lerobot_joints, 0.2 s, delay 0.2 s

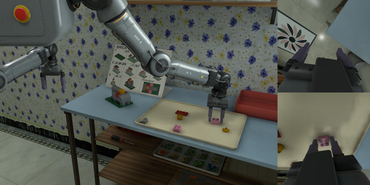R joints 19 28 55 42 1 -76 -49, 320 -723 27, -1 0 -100, -20 -98 0, 44. L joints 5 -2 -17 97 0 -103 16, 446 126 131, 0 0 -100, 0 -100 0, 94. Torso joints 561. Base. Camera -807 -444 626, 92 8 -38, 8 -100 -1
{"right_j1.pos": 18.7, "right_j2.pos": 28.2, "right_j3.pos": 54.6, "right_j4.pos": 41.8, "right_j5.pos": 1.4, "right_j6.pos": -75.7, "right_j7.pos": -49.1, "right_grip.pos": 47, "left_j1.pos": 5.4, "left_j2.pos": -1.5, "left_j3.pos": -16.7, "left_j4.pos": 97.3, "left_j5.pos": 0.5, "left_j6.pos": -102.9, "left_j7.pos": 16.3, "left_grip.pos": 100, "t1.pos": 560.7, "forward.pos": 0.0, "left.pos": 0.0, "turn_left.pos": 0.0}

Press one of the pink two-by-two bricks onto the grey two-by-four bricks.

{"right_j1.pos": 19.0, "right_j2.pos": 28.6, "right_j3.pos": 54.5, "right_j4.pos": 40.5, "right_j5.pos": 1.3, "right_j6.pos": -74.7, "right_j7.pos": -49.0, "right_grip.pos": 5, "left_j1.pos": 5.5, "left_j2.pos": -1.5, "left_j3.pos": -16.7, "left_j4.pos": 97.2, "left_j5.pos": 0.5, "left_j6.pos": -102.9, "left_j7.pos": 16.3, "left_grip.pos": 100, "t1.pos": 560.7, "forward.pos": -0.1, "left.pos": -0.1, "turn_left.pos": 0.0}
